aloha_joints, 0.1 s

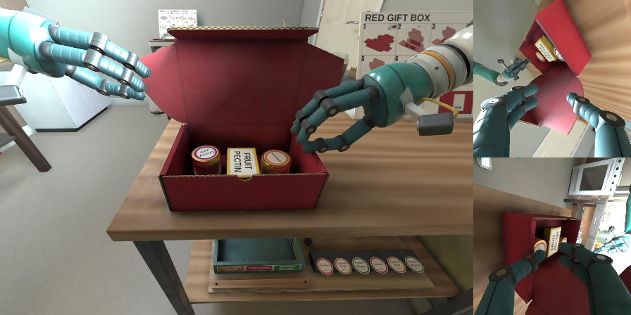R joints 52 68 -59 101 128 -45 -82, 436 -133 106, 5 82 -57, -15 57 80, 19, tips 0 -19 145, 12 18 146, -12 18 147. L joints 45 56 -33 94 -65 57 74, 500 128 172, 16 -86 -48, 68 45 -58, 44, tips 0 31 146, 12 -30 147, -12 -30 147. Torso joints 487. Base. Head -4 37. Camera 193 -6 258, 80 -6 -60, -7 -100 0
[0.777, 0.978, -0.570, 1.634, -1.142, 0.996, 1.292, 0.35, 0.000, 0.031, 0.146, 0.012, -0.030, 0.147, -0.012, -0.030, 0.147, 0.903, 1.187, -1.027, 1.759, 2.234, -0.785, -1.437, 0.15, 0.000, -0.019, 0.145, 0.012, 0.018, 0.146, -0.012, 0.018, 0.147, 0.487, 0.000, 0.000, 0.000, -0.070, 0.646]

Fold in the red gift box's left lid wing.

[0.963, 1.006, -0.677, 1.509, -1.209, 1.207, 1.289, 0.36, 0.000, 0.032, 0.146, 0.012, -0.030, 0.147, -0.012, -0.030, 0.147, 0.892, 1.174, -1.029, 1.742, 2.236, -0.788, -1.455, 0.34, 0.000, -0.042, 0.149, 0.012, 0.018, 0.147, -0.012, 0.018, 0.147, 0.486, 0.000, 0.000, 0.000, -0.070, 0.646]
